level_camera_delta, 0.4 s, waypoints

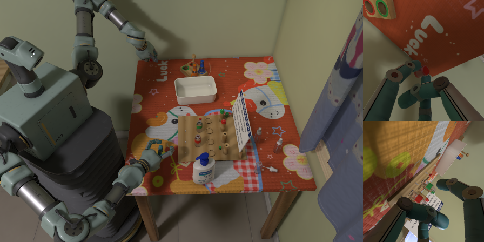R -105 1043 706, 47 41 78, 21 -91 35, 48, tips 0 29 103, 29 17 147, -30 16 147. L -190 965 1219, 15 88 44, -29 47 -83, 24, tips 0 -29 102, 15 -5 151, -16 -4 151. Base. Camera 1102, -2 77 64, 100 3 0

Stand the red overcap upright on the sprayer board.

R500500500500500500499t500500499i500500501m500500501 L500500500500500500485t500500500i493500498m508502497 B501498515
